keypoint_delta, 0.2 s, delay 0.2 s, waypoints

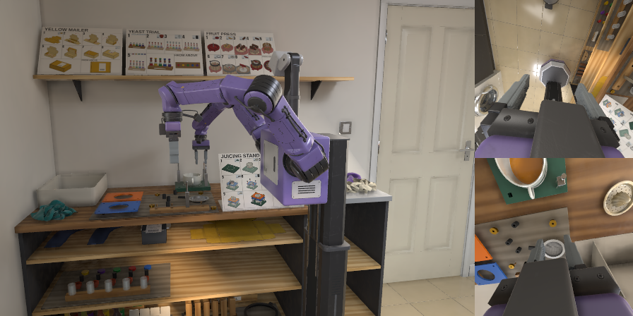R -205 372 1977, 0 100 1, 98 0 18, 40. L -217 209 1202, 0 100 0, -19 0 98, 94. Base. Camera 1417, 0 17 98, 100 0 0

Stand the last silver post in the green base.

R490500433502501500502500499 L500500500499499500499499500 B499500500
